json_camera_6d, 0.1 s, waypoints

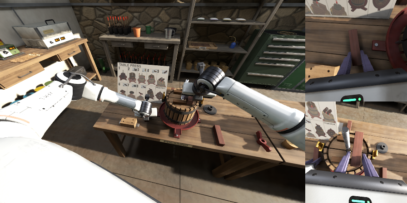R 209 -19 573, 11 20 97, 98 13 -13, 43. L -44 108 742, -3 29 96, 100 -4 4, 31. Base. Camera 615, 0 -72 -70
{"right": {"position": [0.209, -0.019, 0.573], "rotation": [0.150, -0.972, 0.182, 0.983, 0.127, -0.133], "gripper": 0.043}, "left": {"position": [-0.044, 0.108, 0.742], "rotation": [-0.049, -0.956, 0.288, 0.998, -0.039, 0.041], "gripper": 0.031}, "base": [0.000, 0.000, 0.000]}

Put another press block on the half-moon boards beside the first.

{"right": {"position": [0.209, -0.019, 0.573], "rotation": [0.164, -0.970, 0.181, 0.981, 0.142, -0.132], "gripper": 0.043}, "left": {"position": [-0.044, 0.108, 0.742], "rotation": [-0.049, -0.957, 0.288, 0.998, -0.039, 0.041], "gripper": 0.021}, "base": [0.000, 0.000, 0.000]}
